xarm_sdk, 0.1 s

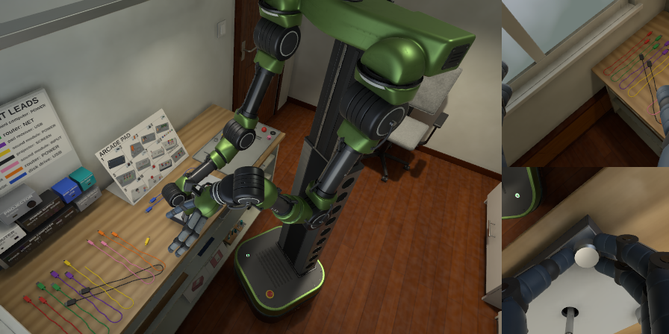R 458 -136 62, 1 -1 -100, 100 0 1, 15, tips 0 -17 144, 12 15 146, -12 15 146. L 597 166 522, 85 5 -53, -16 -93 -34, 126, tips 0 75 145, 12 -75 147, -12 -74 146. Base. Camera 658 595 1184, -38 -59 -72, -88 48 7
right.set_servo_cartesian([457.6, -136.0, 61.7, 179.4, 0.5, 90.1])
right.set_gripper_position(103)
right.move_thumb(0.0, -17.4, 144.3)
right.move_index(11.5, 15.4, 145.6)
right.move_middle(-11.5, 14.5, 146.0)
left.set_servo_cartesian([597.4, 165.9, 521.9, -147.2, -51.3, -36.3])
left.set_gripper_position(850)
left.move_thumb(0.0, 75.1, 145.3)
left.move_index(11.5, -74.5, 146.6)
left.move_middle(-11.5, -74.3, 146.1)
base.move(0.0, 0.0, 0.0)

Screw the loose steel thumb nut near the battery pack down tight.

right.set_servo_cartesian([458.6, -135.1, 62.1, 179.6, 0.1, 51.1])
right.set_gripper_position(5)
right.move_thumb(0.0, -3.5, 138.8)
right.move_index(11.5, 6.4, 142.6)
right.move_middle(-11.5, 4.7, 142.8)
left.set_servo_cartesian([597.3, 166.0, 521.9, -147.2, -51.2, -36.3])
left.move_thumb(0.0, 74.5, 145.2)
left.move_index(11.5, -74.4, 146.7)
left.move_middle(-11.5, -74.3, 146.2)
base.move(0.1, 0.0, 0.0)
